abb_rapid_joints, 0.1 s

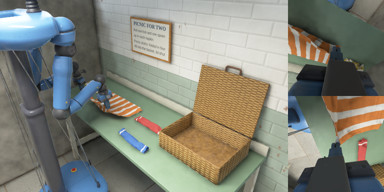R joints -9 -23 136 -1 -104 -81, 313 -183 967, 16 0 -99, 99 0 16, 2. L joints -9 -23 136 -2 -104 -159, 314 184 968, 16 0 -99, -21 98 -3, 2. Torso joints 782. Base. Camera -392 -1383 1772, 58 67 -47, 74 -67 -3
T_ROB_R: MoveAbsJ [-9.2,-22.7,135.9,-1.3,-104.1,-81.3], vmax, fine, tool0;
T_ROB_R: g_MoveTo 2.0;
T_ROB_L: MoveAbsJ [-9.1,-22.5,135.8,-1.5,-104.4,-159.3], vmax, fine, tool0;
T_ROB_L: g_MoveTo 1.6;
Set_torso [781.9];
Set_base [0.0,0.0,0.0];

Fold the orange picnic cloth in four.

T_ROB_R: MoveAbsJ [-9.8,-23.7,135.6,-1.6,-103.8,-80.8], vmax, fine, tool0;
T_ROB_R: g_MoveTo 3.4;
T_ROB_L: MoveAbsJ [-9.5,-23.5,135.6,-1.4,-103.8,-158.6], vmax, fine, tool0;
T_ROB_L: g_MoveTo 3.1;
Set_base [0.0,0.1,0.0];
